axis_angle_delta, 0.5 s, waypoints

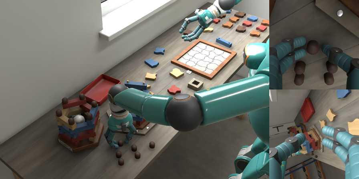R 488 -166 198, 56 66 -51, -33 -39 -86, 28, tips 0 -23 146, 12 22 147, -12 22 147. L 499 387 16, 0 1 -100, -64 -77 -1, 26, tips 0 22 144, 12 -22 146, -12 -22 146. Base. Camera 81 1032 924, 37 -67 -65, -88 -48 0

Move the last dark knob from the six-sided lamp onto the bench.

right position: 0.0 0.0 -0.1; rotation: -0.13 0.99 0.03 0.1; thumb: 0.0 0.0 0.0; index: 0.0 0.0 0.0; middle: 0.0 0.0 0.0
left position: 0.2 -0.3 6.2; rotation: 0.06 1.00 -0.01 0.2; gripper: 0.6; thumb: 0.0 -0.7 -0.2; index: 0.0 0.6 -0.1; middle: 0.0 0.5 -0.1
base: 0.0 0.0 0.0
